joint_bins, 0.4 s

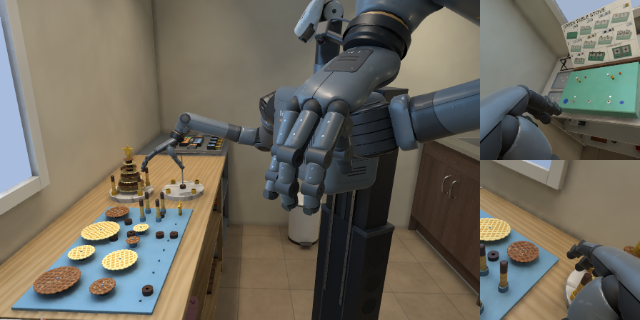R joints -25 48 40 102 79 -71 -4, 380 -596 147, 7 34 -94, 98 -22 -1, 96, tips 18 -29 114, 32 130 107, 6 132 118, -21 131 104. L joints 80 139 -62 114 -71 72 -160, 393 441 476, 0 0 -100, -94 -34 0, 96, tips 17 13 122, 29 -106 123, 6 -107 125, -18 -107 121. Torso joints 739. Base. Camera 599 706 596, -38 -87 -30, -92 40 1

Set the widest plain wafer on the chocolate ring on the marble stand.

153 127 89 142 100 147 160 255 128 128 128 128 128 128 128 128 128 128 128 128 128 128 128 128 128 128 128 255 128 128 128 128 128 128 128 128 128 128 128 128 128 128 128 128
